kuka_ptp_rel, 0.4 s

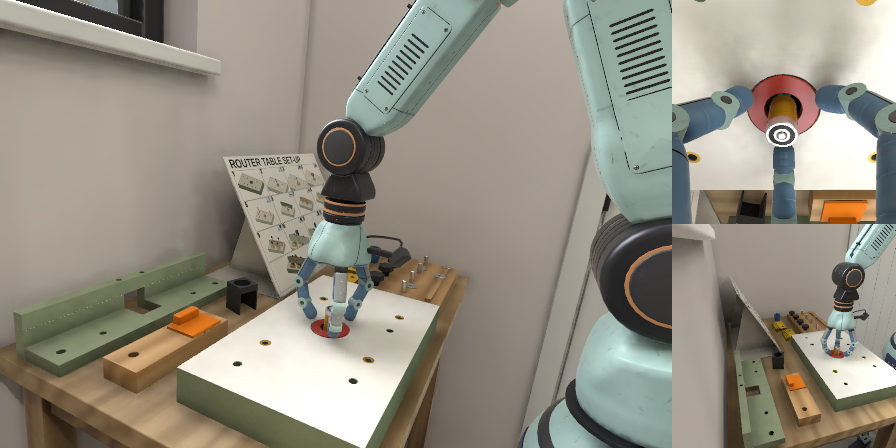R joints 8 5 130 3 33 -64, 323 -50 39, 1 0 -100, 59 81 0, 51, tips 0 -33 147, 29 17 147, -29 17 147. Torso joints 171. Base. Camera 167 481 312, 29 -93 -23, -94 -32 10

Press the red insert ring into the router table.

GRIP(44.7)
SET_thumb({thumb_x 0.0, thumb_y 6.2, thumb_z 0.0})
SET_index({index_x -4.2, index_y -3.1, index_z -0.1})
SET_middle({middle_x 4.4, middle_y -2.2, middle_z -0.4})
